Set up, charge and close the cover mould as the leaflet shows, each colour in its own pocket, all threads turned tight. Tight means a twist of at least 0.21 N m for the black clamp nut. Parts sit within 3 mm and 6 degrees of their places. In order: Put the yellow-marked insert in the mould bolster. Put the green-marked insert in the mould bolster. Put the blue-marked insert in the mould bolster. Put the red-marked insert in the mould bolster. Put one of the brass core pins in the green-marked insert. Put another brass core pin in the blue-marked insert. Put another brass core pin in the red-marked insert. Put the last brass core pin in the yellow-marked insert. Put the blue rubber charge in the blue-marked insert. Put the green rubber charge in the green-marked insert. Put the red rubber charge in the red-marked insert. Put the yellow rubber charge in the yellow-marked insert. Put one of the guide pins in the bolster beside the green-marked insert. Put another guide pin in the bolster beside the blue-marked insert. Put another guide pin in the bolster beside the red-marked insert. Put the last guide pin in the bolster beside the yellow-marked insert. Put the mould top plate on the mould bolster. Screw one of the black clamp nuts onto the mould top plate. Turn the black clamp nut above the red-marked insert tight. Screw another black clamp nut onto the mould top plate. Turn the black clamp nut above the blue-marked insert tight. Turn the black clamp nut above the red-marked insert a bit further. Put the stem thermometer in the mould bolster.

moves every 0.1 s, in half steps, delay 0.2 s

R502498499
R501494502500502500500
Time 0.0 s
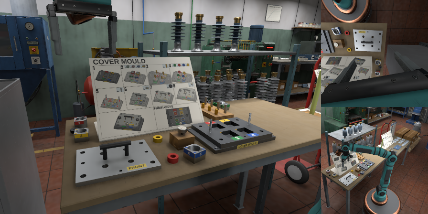C517 R459501366500600500420500440110

R499490506500506500500
R490488516501514502500
R481490530503526503491
R471498547503542503500
R463514561505556503489
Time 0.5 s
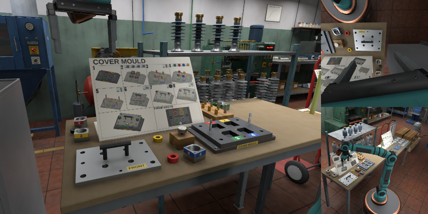C517 R458500368499600501417500445102

R457532570506564501500
R456546572508568502489
R457558568508568500500
R461566563510570500490
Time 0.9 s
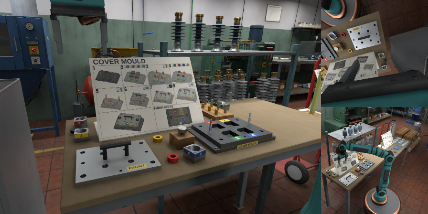C517 R451503378499600504403500476081

R464572557508570500500
R467578552508570500494
R470582548509570498500
R473586545509570498500
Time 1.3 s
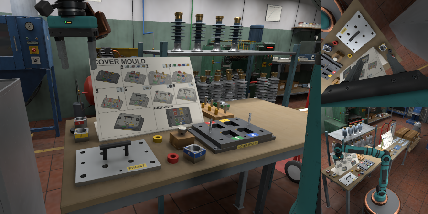C517 R444515389502600508402500519063

R476588540507570496500
R479590536507570496500
R483594531507570496500
R486596525505570495500
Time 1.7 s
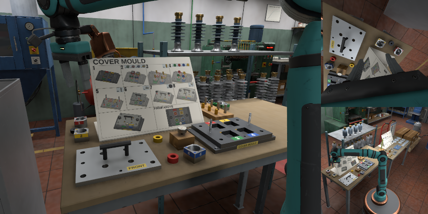C517 R439531397508599511419500558063

R489596522505566495500
R492594517503560495500
R495584513503550495500
R496570507501536496500
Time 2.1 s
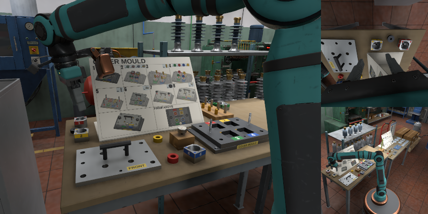C517 R436546402515598510446500584063

R499550504500522498500
R501532502
R502514500500504500500
hold
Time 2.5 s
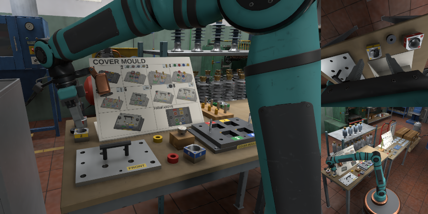C517 R435561404520598506469500595063

hold
hold
hold
hold
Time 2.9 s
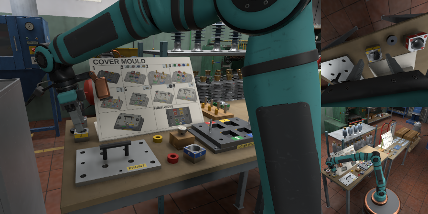C517 R435562404520598506470500595063

hold
R504496499
hold
hold
R504496501
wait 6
R500502498
R500510498
R500520500
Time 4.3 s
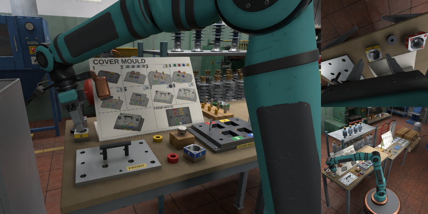C517 R435562404520598506470500595063

R500528500
R502528500
R502522500
R502512500
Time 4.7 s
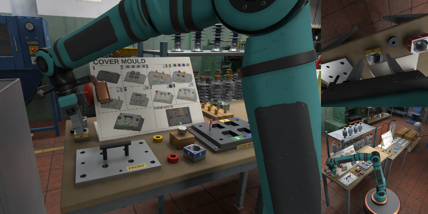C517 R434567404520598506470500595063

hold
hold
R502496499500500500475
hold
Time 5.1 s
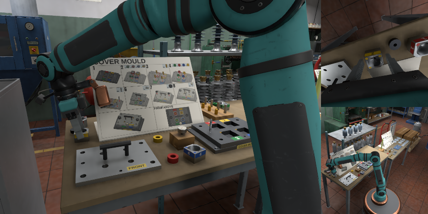C517 R434568404520598506470500595063

hold
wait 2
R502488499
R502474499502500500490
R502448500
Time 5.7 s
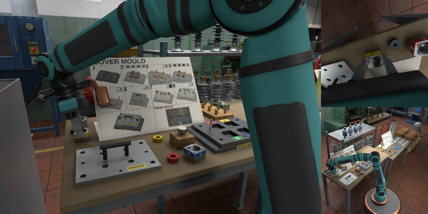C517 R434568404520598506470500595046

R502424500
R502396499
R507382496
R521384489500494502500
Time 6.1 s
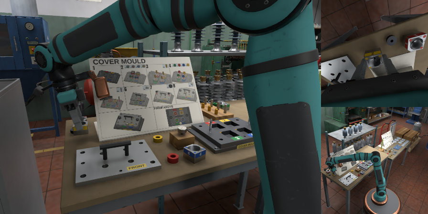C517 R434560404520598507470500595046

R539400482500486502500
R565428476500476500500
R590452474500468500500
R612474477500462500500
